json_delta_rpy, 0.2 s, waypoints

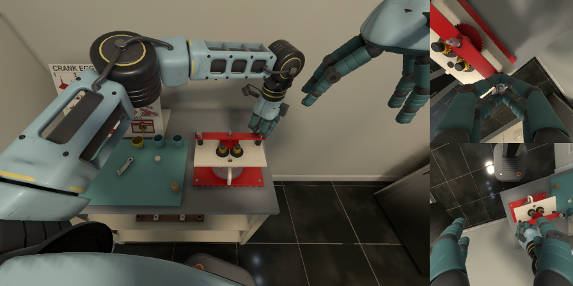R 403 -119 420, 0 0 -100, 0 100 0, 112, tips 19 -66 131, 19 66 131, -19 66 131, -19 -66 131. L 522 -8 190, 0 -1 -100, 90 -43 1, 0, tips 19 5 131, 19 -8 131, -19 -5 130, -19 8 131. Base. Camera 126 22 585, 60 19 -78, 30 -95 0

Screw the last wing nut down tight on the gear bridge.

{"right": {"position": {"x": 0.2, "y": -0.4, "z": -0.2}, "rotation": {"roll": 0.0, "pitch": 0.1, "yaw": 0.0}, "index": {"index_x": 0.0, "index_y": -0.1, "index_z": 0.0}, "middle": {"middle_x": 0.0, "middle_y": -0.1, "middle_z": 0.0}}, "left": {"position": {"x": 0.0, "y": 0.0, "z": -1.6}, "rotation": {"roll": 0.3, "pitch": -0.3, "yaw": -36.5}, "thumb": {"thumb_x": 0.0, "thumb_y": -8.0, "thumb_z": -4.0}, "index": {"index_x": 0.0, "index_y": 14.0, "index_z": -7.0}, "middle": {"middle_x": 0.0, "middle_y": 12.0, "middle_z": -6.0}, "ring": {"ring_x": 0.0, "ring_y": -13.0, "ring_z": -7.0}}, "base": {"forward": 0.1, "left": 0.1, "turn_left": 0.0}}
